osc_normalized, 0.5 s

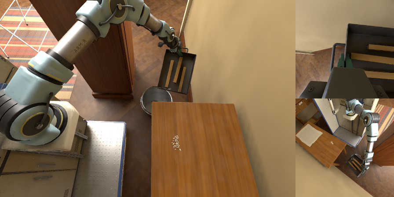R 710 -696 676, 24 -52 -82, -90 19 -39, 3. Camera 38 -471 1379, 43 -1 -90, 2 -100 2

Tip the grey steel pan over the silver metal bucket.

[0.263, 0.193, -0.287, -0.127, -0.537, -0.008, 1.00]
